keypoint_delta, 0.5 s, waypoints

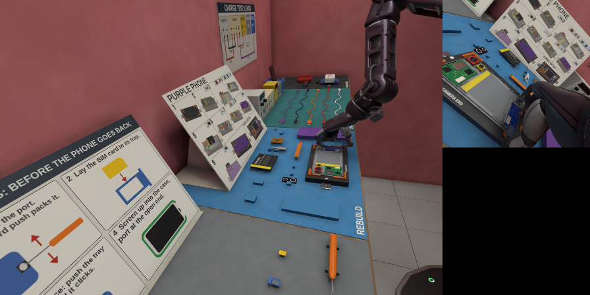R 299 372 654, 0 100 0, -92 0 40, 30, tips 12 10 91, 13 69 92, 5 37 62, -8 33 54, -18 32 48. Base. Camera 1201, -5 45 89, 99 12 0

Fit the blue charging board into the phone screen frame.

R500495500496500502505500498t501504500i501496500m500500500r500501502l500500501
